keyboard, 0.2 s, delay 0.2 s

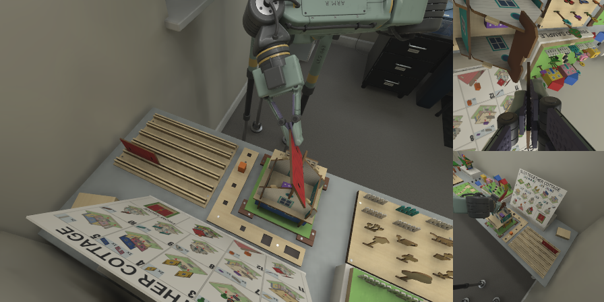R 133 360 272, 27 61 -75, 87 -48 -8, 3. Base. Camera 621, 0 83 55, 100 1 0

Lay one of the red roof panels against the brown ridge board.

> d34 f21 e4 l7 x3
